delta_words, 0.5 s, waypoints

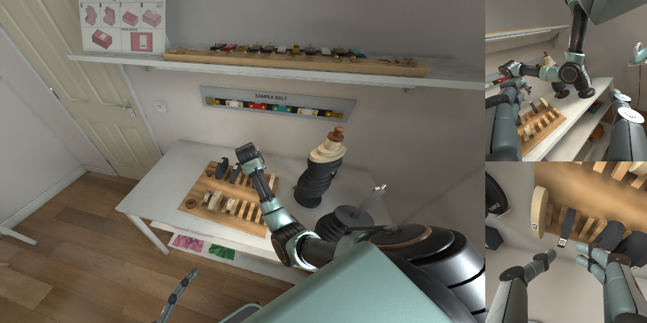R 56 585 557, 17 86 47, -98 19 1, 29, tips 0 -24 145, 12 22 147, -12 22 147. L -78 475 37, 82 -5 56, 53 40 -75, 126, tips 0 75 145, 12 -74 147, -12 -74 147. Base. Head -26 43. Camera 783, 0 69 73, 100 0 0

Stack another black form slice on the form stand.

R up 1 near 2 tipaway 0 open 1t500500500i500500500m500500500 L near 2 tipaway 0 B525494508
